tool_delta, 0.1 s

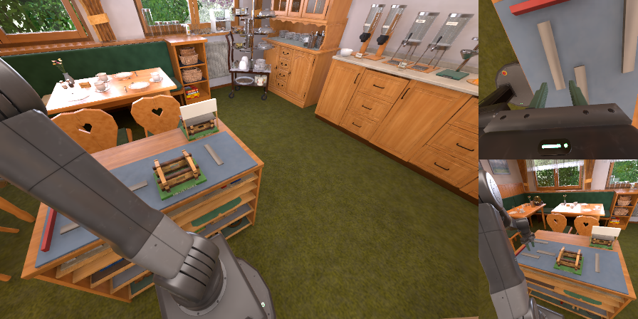R -558 528 334, 1 100 1, -39 0 92, 42. Base. Camera 1402, 0 70 72, 100 0 0

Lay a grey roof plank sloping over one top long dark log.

R531494527500501487500 B500500500
